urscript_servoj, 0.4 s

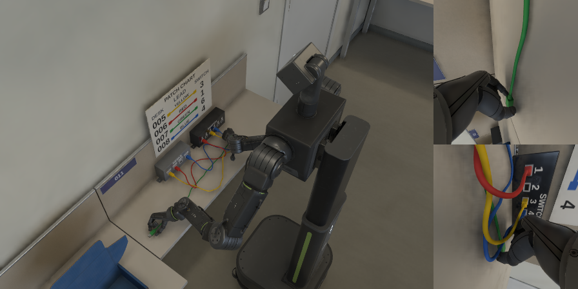R joints 7 4 -37 78 -50 -75 31, 468 -173 10, 2 -73 -68, 100 2 1, 16, tips 12 20 104, 13 60 105, 6 37 62, -8 34 56, -18 33 50. L joints 0 43 -31 85 -27 -56 38, 442 458 10, 1 75 -66, -100 1 0, 14, tips 12 -21 104, 13 -58 105, 5 -36 62, -9 -34 55, -18 -33 49. Torso joints 805. Base. Camera -285 932 1554, 39 -51 -77, -80 -59 -2
servoj([0.1286, 0.0768, -0.6461, 1.3581, -0.8788, -1.3115, 0.5363]) # right
rq_move(204) # right
set_thumb([0.012, 0.020, 0.104]) # right
set_index([0.013, 0.060, 0.105]) # right
set_middle([0.006, 0.037, 0.062]) # right
set_ring([-0.008, 0.034, 0.056]) # right
set_little([-0.018, 0.033, 0.050]) # right
servoj([0.0035, 0.7426, -0.5423, 1.4755, -0.4749, -0.9809, 0.6655]) # left
rq_move(212) # left
set_thumb([0.012, -0.021, 0.104]) # left
set_index([0.013, -0.058, 0.105]) # left
set_middle([0.005, -0.036, 0.062]) # left
set_ring([-0.009, -0.034, 0.055]) # left
set_little([-0.018, -0.033, 0.049]) # left
set_torso([0.805])
set_base([0.000, 0.000, 0.0000])

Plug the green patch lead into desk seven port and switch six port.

servoj([0.1278, 0.0793, -0.6452, 1.3594, -0.8765, -1.3112, 0.5329]) # right
rq_move(255) # right
set_thumb([0.014, 0.034, 0.101]) # right
set_index([0.014, 0.045, 0.102]) # right
set_middle([0.006, 0.037, 0.057]) # right
set_ring([-0.008, 0.034, 0.053]) # right
set_little([-0.017, 0.033, 0.047]) # right
servoj([-0.0004, 0.7432, -0.5454, 1.4846, -0.4769, -0.9891, 0.6683]) # left
rq_move(247) # left
set_thumb([0.014, -0.029, 0.103]) # left
set_index([0.014, -0.053, 0.104]) # left
set_middle([0.005, -0.036, 0.057]) # left
set_ring([-0.009, -0.034, 0.052]) # left
set_little([-0.018, -0.033, 0.047]) # left
